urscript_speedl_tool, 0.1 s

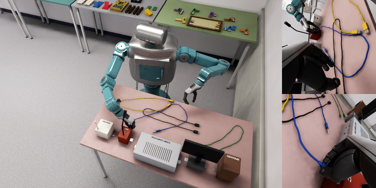R -93 1237 730, -2 100 -5, 92 0 -39, 10, tips 17 35 124, 21 60 125, 4 60 125. L 338 1159 879, 10 91 -41, 97 0 24, 30, tips 15 -24 124, 21 -69 126, 4 -69 125. Base. Camera 1286, -1 77 63, 100 1 0

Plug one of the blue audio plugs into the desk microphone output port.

speedl(in_tool([0.008, 0.001, 0.006, -0.01, -0.19, -0.18]), a=5) # right
rq_move(229) # right
set_thumb([0.000, 0.000, 0.000]) # right
set_index([0.000, 0.000, 0.000]) # right
set_middle([0.000, 0.000, 0.000]) # right
speedl(in_tool([0.000, 0.000, 0.000, 0.00, 0.00, 0.00]), a=5) # left
rq_move(175) # left
set_thumb([0.000, 0.000, 0.000]) # left
set_index([0.000, 0.000, 0.000]) # left
set_middle([0.000, 0.000, 0.000]) # left
set_base([0.000, 0.000, 0.00])
